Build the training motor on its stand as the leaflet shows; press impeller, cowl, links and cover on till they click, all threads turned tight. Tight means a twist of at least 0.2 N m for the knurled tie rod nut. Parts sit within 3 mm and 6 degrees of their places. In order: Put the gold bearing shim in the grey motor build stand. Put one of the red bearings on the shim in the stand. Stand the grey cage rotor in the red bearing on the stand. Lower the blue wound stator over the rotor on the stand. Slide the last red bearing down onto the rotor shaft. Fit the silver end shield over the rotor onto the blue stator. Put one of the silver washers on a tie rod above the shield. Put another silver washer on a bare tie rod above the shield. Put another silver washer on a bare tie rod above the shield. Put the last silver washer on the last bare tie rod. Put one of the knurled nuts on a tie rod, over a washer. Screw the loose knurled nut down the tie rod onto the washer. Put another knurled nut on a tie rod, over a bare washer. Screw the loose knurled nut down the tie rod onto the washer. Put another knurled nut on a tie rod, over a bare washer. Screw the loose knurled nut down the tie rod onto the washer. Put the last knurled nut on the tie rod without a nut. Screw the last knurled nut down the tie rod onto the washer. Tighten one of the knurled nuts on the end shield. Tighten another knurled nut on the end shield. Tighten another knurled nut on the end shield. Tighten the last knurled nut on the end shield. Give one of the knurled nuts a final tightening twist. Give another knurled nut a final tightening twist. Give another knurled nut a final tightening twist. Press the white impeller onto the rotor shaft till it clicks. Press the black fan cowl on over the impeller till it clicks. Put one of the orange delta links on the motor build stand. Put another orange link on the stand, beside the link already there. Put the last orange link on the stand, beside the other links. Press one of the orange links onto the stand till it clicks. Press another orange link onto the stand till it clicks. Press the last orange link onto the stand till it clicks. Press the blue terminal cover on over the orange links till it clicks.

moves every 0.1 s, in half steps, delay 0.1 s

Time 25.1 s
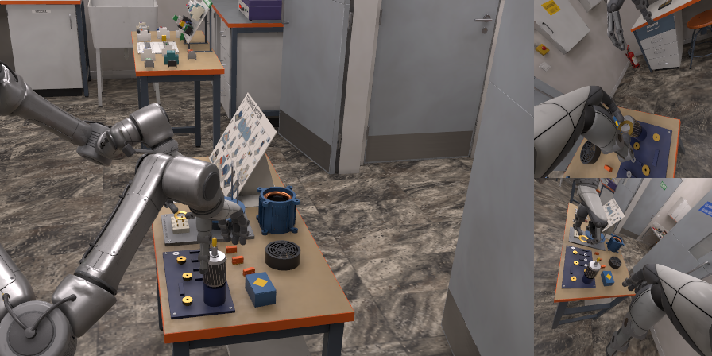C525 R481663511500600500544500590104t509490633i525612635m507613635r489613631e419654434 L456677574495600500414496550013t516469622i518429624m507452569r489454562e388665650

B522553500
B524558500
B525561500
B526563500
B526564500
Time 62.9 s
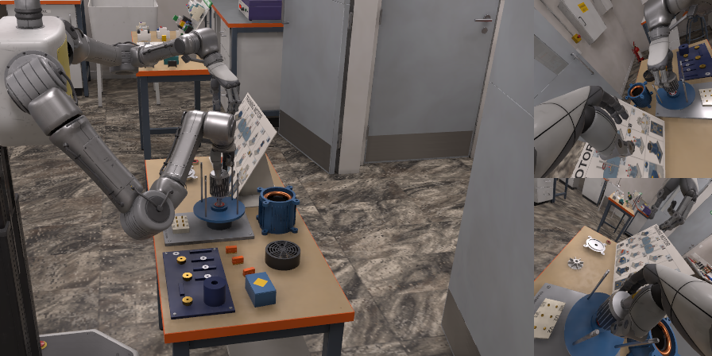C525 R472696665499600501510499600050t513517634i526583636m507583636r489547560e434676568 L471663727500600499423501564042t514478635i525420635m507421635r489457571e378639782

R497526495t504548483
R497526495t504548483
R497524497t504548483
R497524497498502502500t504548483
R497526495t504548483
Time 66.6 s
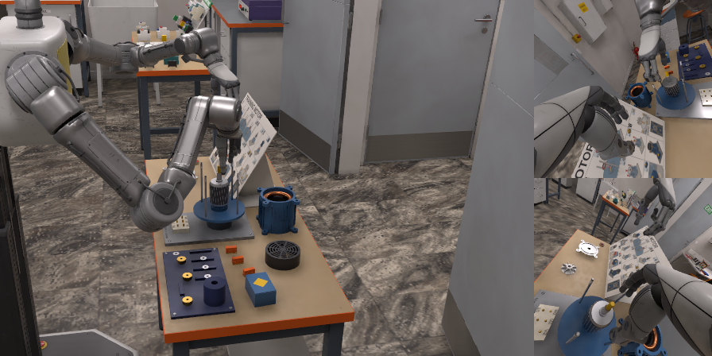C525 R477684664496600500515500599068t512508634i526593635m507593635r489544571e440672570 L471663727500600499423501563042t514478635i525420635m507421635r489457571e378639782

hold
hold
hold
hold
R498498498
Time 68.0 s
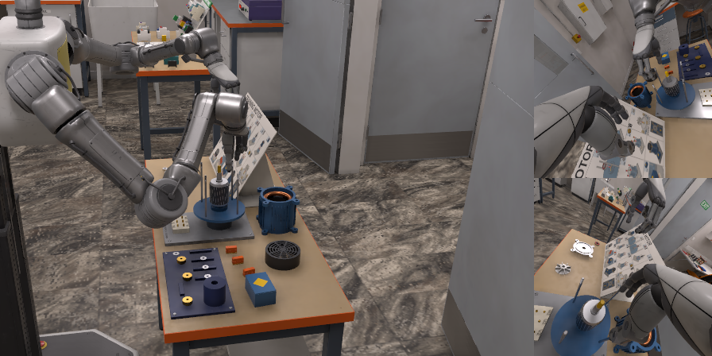C525 R480682664495600500518501598068t511507634i525595636m506589634r489544571e442670570 L471663727500600499423501563042t514478635i525420635m507421635r489457571e378639782

Rt498484499i493515498m500464458
Ri494509498m504480461
Ri497503499m501494481
Rm500498492
Rm500500495
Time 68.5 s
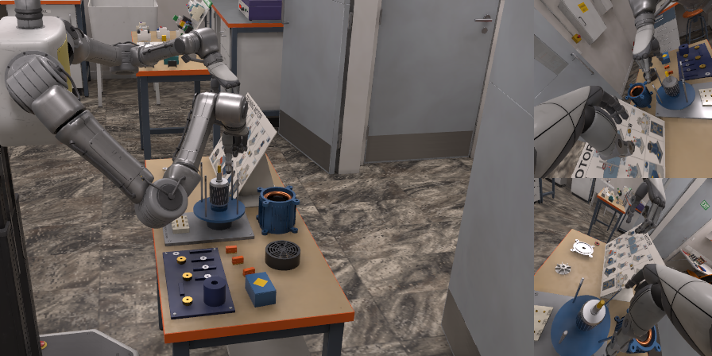C525 R480682664495600500518501598073t509490633i516612634m507547585r489544571e442670570 L471663727500600499423501563042t514478635i525420635m507421635r489457571e378639782

Rm500500496
Lt500503500i500495501m499504498
Lt498513501i497485502m498519486
Lt496524500i495475500m499531465
Lt496526499i494475498m500524456
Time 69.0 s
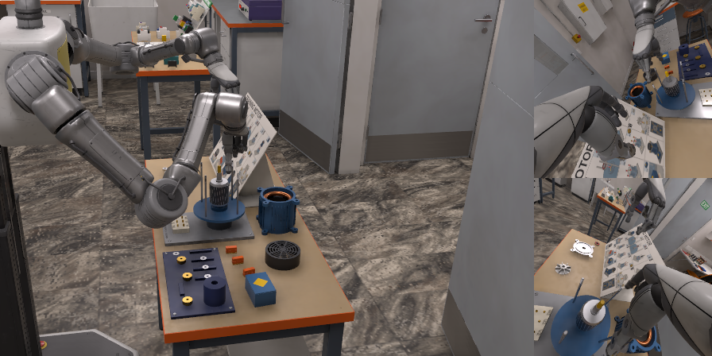C525 R480682664495600500518501598073t509490633i516611635m507547580r489544571e442670570 L471663727500600499423501563049t512487635i524409637m505435625r489457571e378639782

Lt497519497i494484497m501511464
Lm501503484
Lm501501493
Lt500501500m500500497
R500500498t501504501i500498501 L499498496500498500500t501495501i500501500
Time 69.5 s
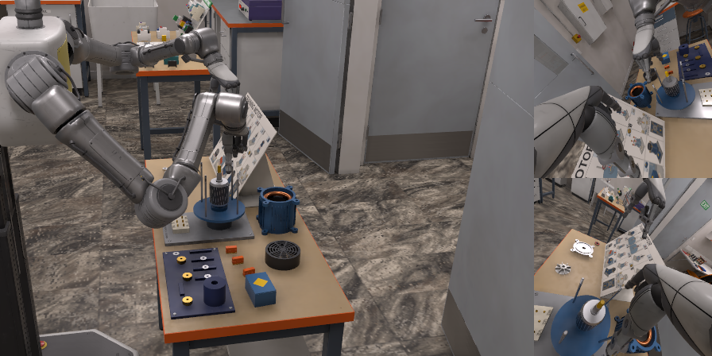C525 R480682664495600500518501598073t509490633i516611635m507547580r489544571e442670570 L471663727500600499423501563072t509510633i517390635m507454582r489457571e378639782

R519504496502504502500t501507501i500494501 L505498487500492500500t501491501i499504500
R540512494503510507500t502509501i500491501 L511498478498484502500t502489501i500507500
R565520494502516509500t502510500i500491500 L519500467498474502500t502490500i500506499
R581524493502520509500t502509500i500491500 L525502460498468502500t502490500i500505499
R588526491504522509500t502509500i500490500 L526506457496466501500t502490500i500506499
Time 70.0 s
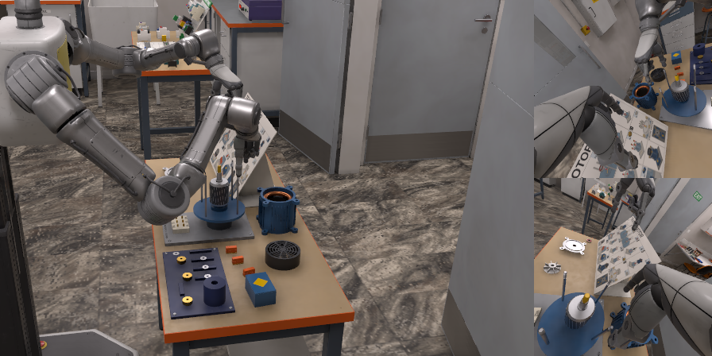C525 R491686664490599502526501597055t511503634i516600636m507547580r489544571e444668572 L474663722499600497414500551053t511497634i516401636m506453581r489457571e381641780

R590528489505524507500t502509500i500490500 L525512458496466501500t502490500i500508500
R590528491505524507500t502510500i500490500 L523516460496466501500t502489500i500510500
R592526491505524507500t502509500i500490500 L523520462496464501500t502490500i500510500
R590526491505524507500t502509500i500490500 L520524463496464501500t502491500i500510500
R584526492505522505500t501508500i500494500 L520528463496464501500t501492500i500510500
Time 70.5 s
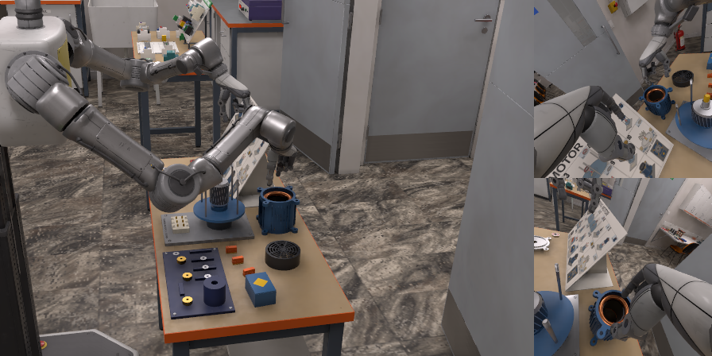C525 R515694662482598509545501589032t513517634i516583636m507547580r489544571e449663578 L482668712498600492402500521031t513481634i516414636m506453581r489457571e390650771

R567528492505518503500t501507500i500494500 L520530463496464499500t500501500i500501500
R549532492503514503500t499500500i500493499 L520530463496466499500t499499499i500506499m500500499
R528536496502508500500t501515496i502478494m500500497r500500498 L518530463496466499500t500502500i500502500
R511534498t500501500i500499500m499500500r500499500 L520528463496464499500t501497500i500505500
R500522498500502498500t500502500i500501501m500500501 L520530465497464497500
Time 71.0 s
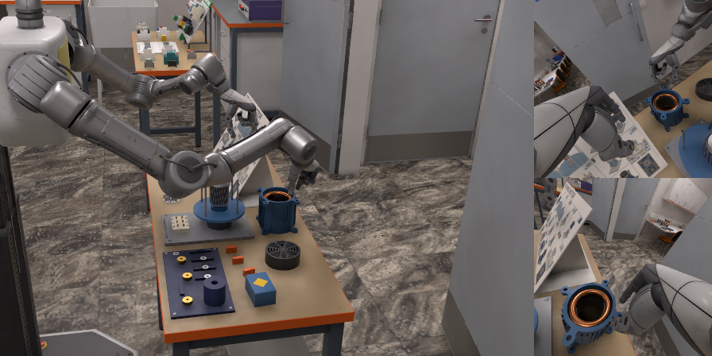C525 R530703661478597514556500583010t515530633i518565633m507547579r489544570e453658586 L488677703501599487401500487023t514477634i517422635m506454580r489457571e397661758

Rt499496501i499510502 L520530463497466497500t500499500i500501500
L520530463497466497500t500495500i500506499
L520530463497464497500t500501500i500502500m500499501
L520530465495464497500t500501500
L520530465495464497500t500500501i499499500
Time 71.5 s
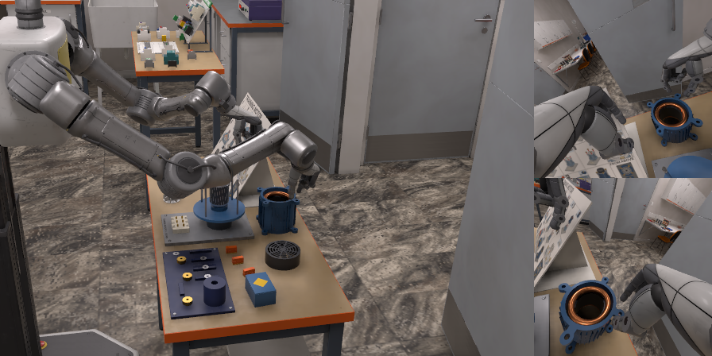C525 R530705661479597514556500583018t515527634i517575635m507547580r489543571e453658587 L494685693508598484411500455018t515474634i517426635m506453580r489457571e402669742

L520530465497464497500t500498500
L520528463497466497500
L518528463497466497500e521508439
L518530465497466495500e521506439
L517534469499468496500e517506440
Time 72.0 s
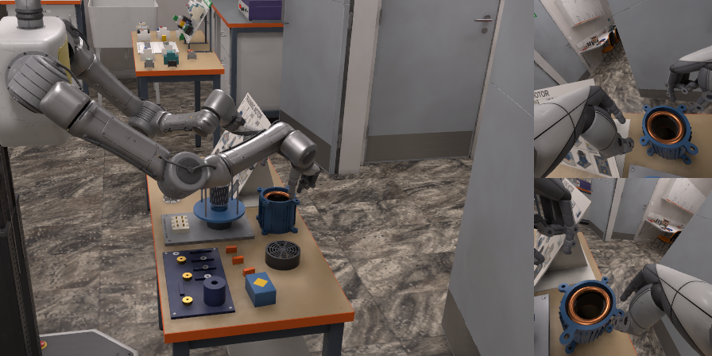C525 R530705661479597514556500583018t515527634i517575635m507547580r489543571e453658587 L501693684515598484430499429018t515473634i516426635m507453580r489457571e407674725

L514538472499472496500e512506445
L508540481498482498500e504506464
L502540492498492498500e496506483
L498526500
hold
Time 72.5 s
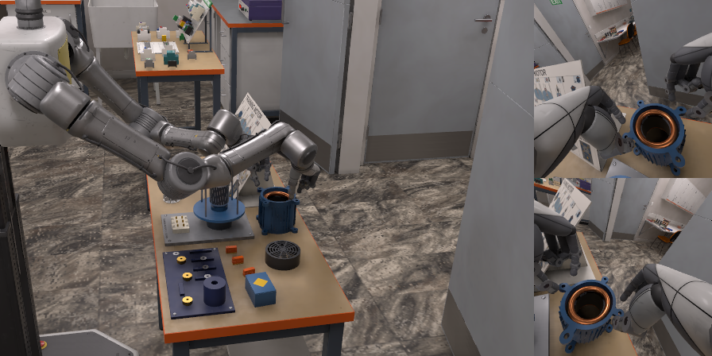C525 R530705661479597515556500583018t515527634i517575635m507547580r489543571e453658587 L504704679520597486444500417018t515473634i516426635m507453580r489457571e409677714

L498498502500500500500
hold
L498498500
hold
hold
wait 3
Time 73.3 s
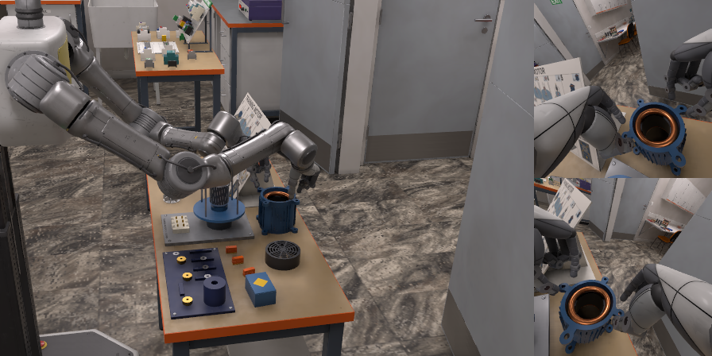C525 R530705661479597514556500583018t515527634i517575635m507547580r489543571e453658587 L504704679520597486444500417018t515473634i516426635m507453580r489457571e408677714

R498496502
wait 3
R498514502 L498516502
R497532503498500498500 L497534503
R497538503 L497540503
R496532501 L498532502
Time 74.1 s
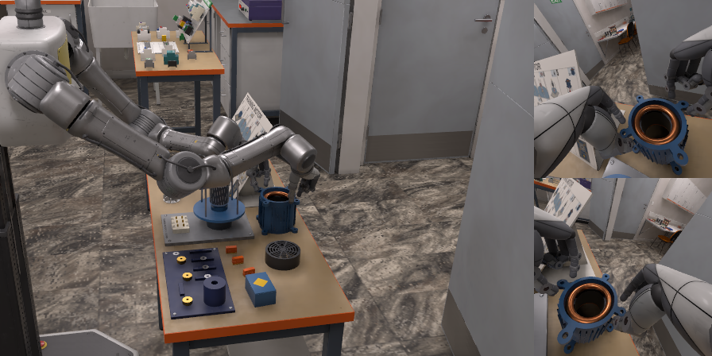C525 R530709662480597514556500583018t515527634i517575635m507547580r489543571e452659588 L504709679520597486444500417018t515473634i516426635m507453580r489457571e407678714

R496518499 L498518500
R496504499500500500500
hold
Rt500501500 L496498501t500499500i500501500
Rt501504500i500497500 Lt501496500i500504500
hold
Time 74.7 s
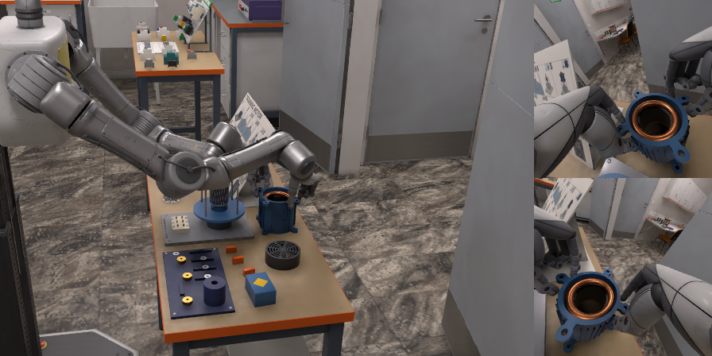C525 R530713662480597514556500583018t515527634i517575635m507547580r489543571e452659589 L504713679520597486444500417018t515473634i516426635m507453580r489457571e406679713

Ri499497500 Lt501496500i500505500
Rt500503500i499496500 Lt500497500i500505500
Ri500496500 Lt500497500i500505500
Ri500496500 Lt500497500i500505500
Rt500502500i500496500 Lt500497500i500505500
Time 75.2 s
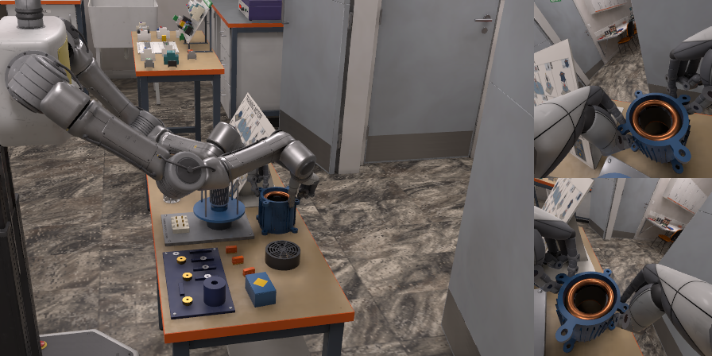C525 R530713662480597514556500583010t516532634i516570635m507547580r489543571e452659589 L504713679520597486444500417008t516467634i517433635m506453581r489457571e406679714

Rt500502500i500496500 Lt501497500i501505500
Rt500503500i500495500 Lt500497501i500501500
Ri500495500 L498498500t499500500i501503499
Rt501503501i501495500 Lt501485495i503517494m500500498r500500499
Ri500499500 Lt503470486i506532484m500500496r500500497
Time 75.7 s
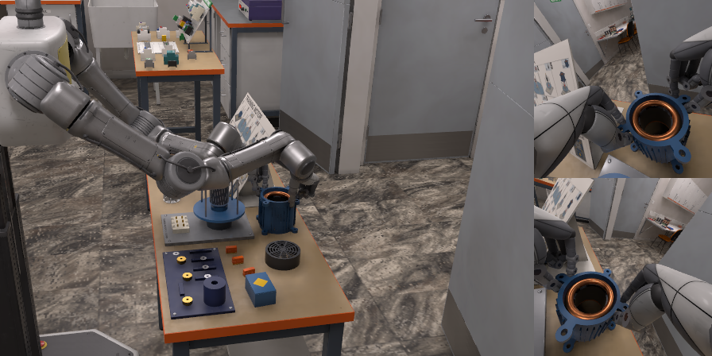C525 R530713662480597514556500583005t516535634i517564636m507547580r489543571e452659589 L504713679520597486444500417004t516465635i517436636m506453581r489457571e406679714

Rt500507498i501491497 Lt505459478i508541475r500500497
Rt503525490i505473488m500500497r500501498 Lt505459477i509542473m500500497r500500497
Rt505540479i509460476r500500497 Lt505459476i509542471m500500497r500500497
Rt504535483i507465481m500500496r500500497 L498486500500500498500t505462478i509540473m500500497r500500497
Rt504536481i508462477m500500497r500500497 Lt504465479i508538475m500500497r500500497
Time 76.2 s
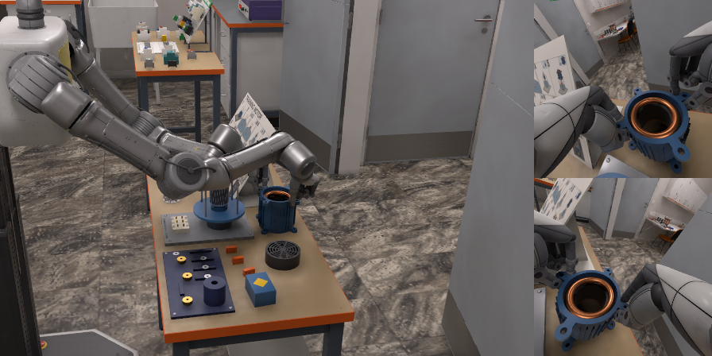C525 R530714662479597514556500583000t517539633i517561635m507547578r489544569e451660589 L504715679520597486444499417000t518456631i518443633m507452576r489456567e405679713

Rt505538478i509461474m500500497r500500497 L494486501t504465479m500500497r500499497
Rt505539477i510459472m500500497r500500497 Lt504465479m500500497r500499497
Rt504538478i509460473m500500497r500501497 Lt504465479i508538475m500500497
Rt504534481i508464477m500500497r500501497 Lt503468482i507535478m500500497r500499498e512490509
Rt503529485i507469482m500500497r500501497 L496488499t502473486i506531483m500500497e527472535
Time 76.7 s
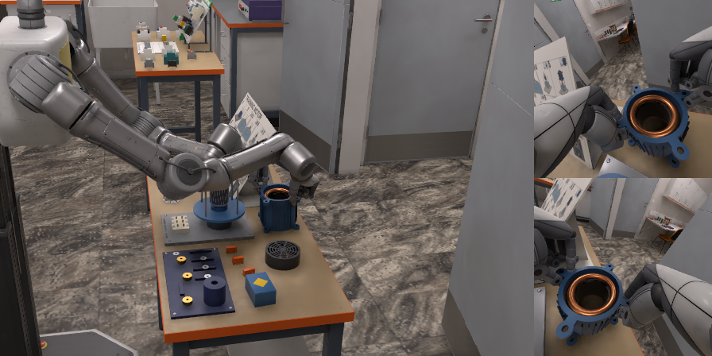C525 R530714662479597514556500583000t518544631i518556633m507547573r489544565e451660589 L504714679520597486444500417000t518455631i518443633m507452571r489455562e405679713

Rt502525488i506472485m500500497r500501497 Lt501476489i505528486m500499498r500499499e543450556
Rt501523490i505474487m500500497 Lt501478490i505525487r500499499e551434564
Rt501522491i505476488m500501497r500501499 Lt501479491i504524488e554424561
Rt501521491i504477489r500502499 L496488501t501480491i504522489e554418551
Rt501521491i504478489 Lt501480492i504521490e555412541
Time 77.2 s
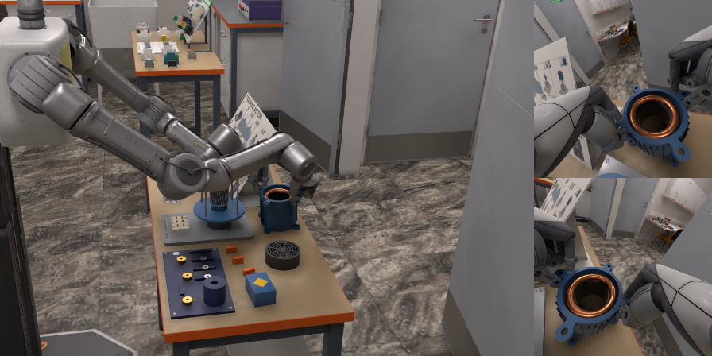C525 R530714662480597514556500583000t517542632i518556634m507548569r489545561e451660589 L504714679521597486444500417000t518457632i518444634m507451568r489454560e415667727

Rt501520491i504479489 Lt501481492e556406533
Rt501520492i504479490 Lt501481492i504520490e555404522
Rt501519492 Lt501482492e553400511
Rt501519492i504480490 Lt501482493i504520491e551398501
R494476499t501519492 L495476503t501482493i504519491e537422500
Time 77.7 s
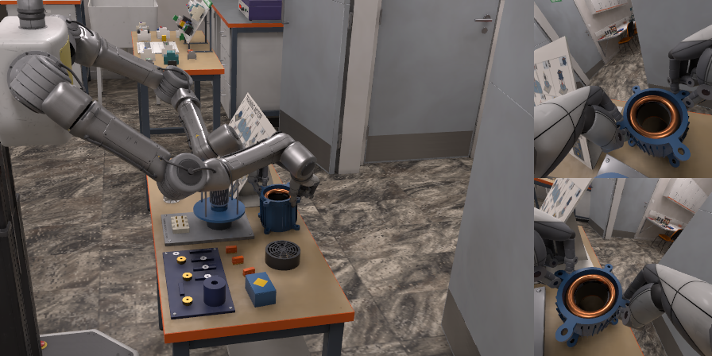C525 R530714662480597513556500583000t517542632i518556634m507548568r489547560e451660589 L504714679521597486444500417000t517457632i518444634m507451568r489454560e428643734

R494460499t501519492 L495460503t501482493e518454504
R494442501t501519492i504481491 L493442503t501482493e508466510
R489428502t501519492 L487428503t501482493e505464515
R483408504t501519492 L480410508t501482492e503458523
R478400507500498500500t501519492 L477400511t501482492e503454525
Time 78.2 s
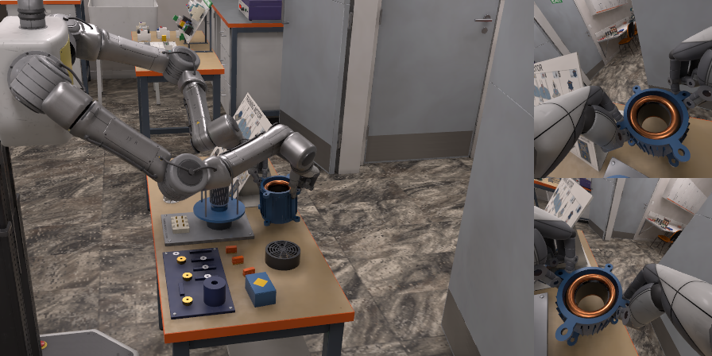C525 R529705662480597514556500583000t517542632i518556634m507548568r489547560e452659586 L503705679520597486444500417000t517458632i518443634m507451568r489454560e433629737

R477400509t501519492 L475402511t501482492e501452525
R477404509t501519492 L473406511500498500500t501482493e499452524
R477404509502498500500t501519492 L473406511t501482493e500450520
R477404509t501519492 L475406511t501482493e498452520
R477404509t501519492 L475406511t501482492e498440518
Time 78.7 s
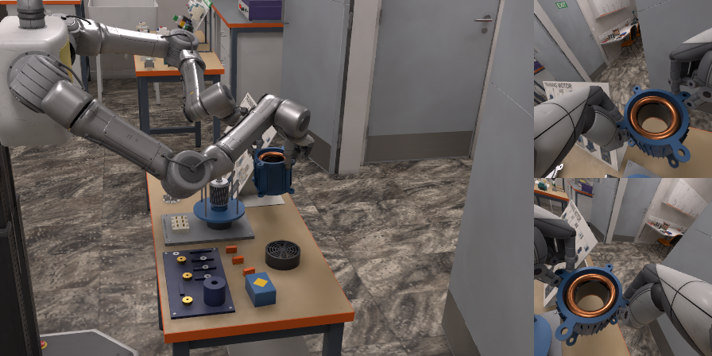C525 R524682665480597513555500583000t517542632i518556634m507548568r489547560e455656583 L498682682521597486445500417000t517458632i518443634m507451568r489454560e432617745

R477402509t501519492 L474406509t501482492e499428516
R477404509500498500500t501519492 L474408509502498500500t501482492e497438512
R477410509t501519492 L476412509t501482493e495444513
R482422506t501519492 L480426508t501482493e494458511
R485442503t501519492 L482444506t501482493e494470511
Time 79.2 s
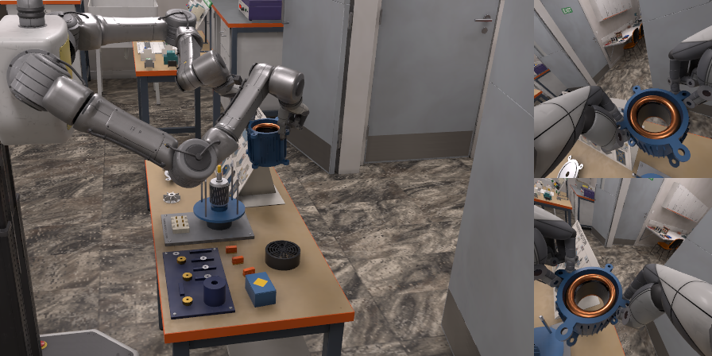C525 R519660668480597513555500584000t517542632i518556634m507548568r489547560e459648584 L493660685520597487445500416000t517458632i518443634m507451568r489454560e431601750

R491460502t501519492e508480508 L489462504t501482492e497482503
R496480499t501519492e502494509 L492480500t501482492e500494500
Rt501519492e502496509 L495490497500500498500t501482492e500500498
Rt501519492e505490507 Lt501482493e502500498
Rt501519492 L494490499t501482493
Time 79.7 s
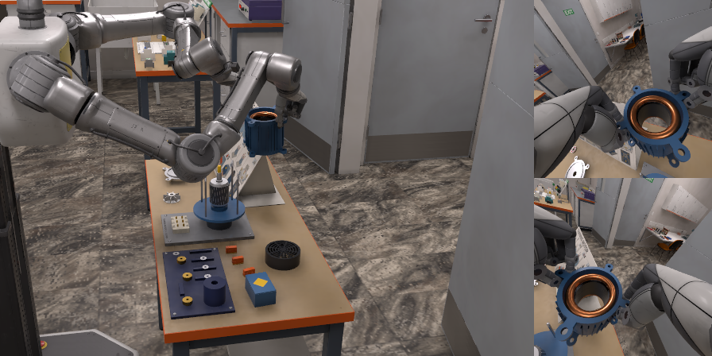C525 R517653669480597513555500584000t517542632i518556634m507548568r489547560e460646585 L491653686520597487446500416000t517458632i518443634m507451568r489454560e430597751

Rt501519492 Lt501482493
R495488497t501519492 Lt501482492 B493498500
Rt501519492 Lt501482492 B480494500
Rt501519492 Lt501482492 B465490500
Rt501519492 Lt501482493 B454488500
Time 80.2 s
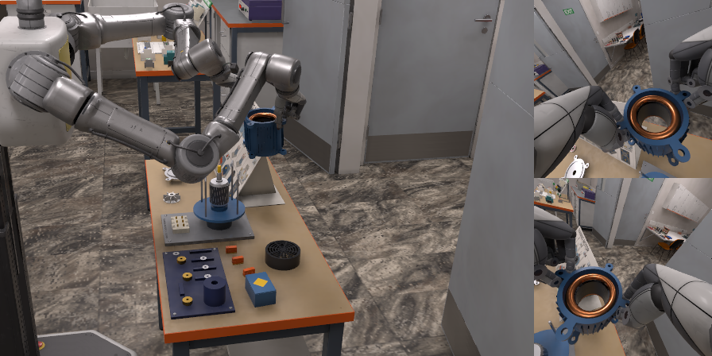C525 R516654668479597513555501584000t517542632i518556634m507548568r489547560e457646583 L489654685520597486446500416000t517458632i518443634m507451568r489454560e427597750

Rt501519492 Lt501482493 B449486499
Rt501519492 Lt501482492 B452487499
Rt501519492 Lt501482492 B461489500
Rt501519492 Lt501482492 B475493500
Rt501519492 Lt501482492
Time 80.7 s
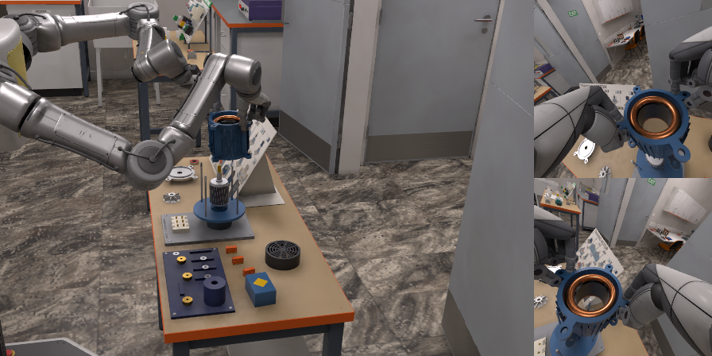C525 R490652654480597513555500584000t517542632i518556634m507548568r489547560e435646572 L463652671521597487445501416000t517458632i518443634m507451568r489454560e404597738

Rt501519492 Lt501482493
Rt501519492 Lt501482493
Rt501519492 Lt501482492
Rt501519492 Lt501482492
Rt501519492 Lt501482492
